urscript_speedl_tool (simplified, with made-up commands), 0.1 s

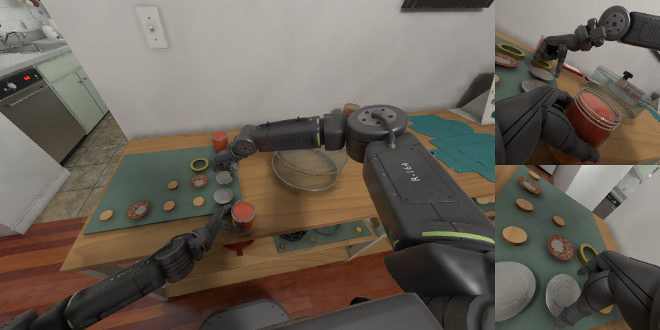R -90 467 423, 0 100 0, -90 0 43, 47, tips 13 -2 106, 13 79 107, 5 37 62, -8 34 55, -18 33 49. L -14 467 241, 94 29 17, 18 0 -98, 64, tips 12 0 106, 18 -76 105, 3 -78 105, -11 -76 102, -23 -75 91. Base. Head -11 45. Camera 1276, 0 71 71, 100 0 0

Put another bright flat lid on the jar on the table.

right: speedl(in_tool([-0.001, 0.002, 0.041, 0.00, 0.00, 0.00]), a=5)
right: rq_move(82)
right: set_thumb([0.000, 0.000, 0.000])
right: set_index([0.000, 0.000, 0.000])
right: set_middle([0.000, 0.000, 0.000])
right: set_ring([0.000, 0.000, 0.000])
right: set_little([0.000, 0.000, 0.000])
left: speedl(in_tool([0.000, 0.000, 0.000, 0.00, 0.00, 0.00]), a=5)
left: rq_move(100)
left: set_thumb([0.000, 0.000, 0.000])
left: set_index([0.000, 0.000, 0.000])
left: set_middle([0.000, 0.000, 0.000])
left: set_ring([0.000, 0.000, 0.000])
left: set_little([0.000, 0.000, 0.000])
set_base([0.000, 0.000, 0.00])
set_head([0.00, 0.00])
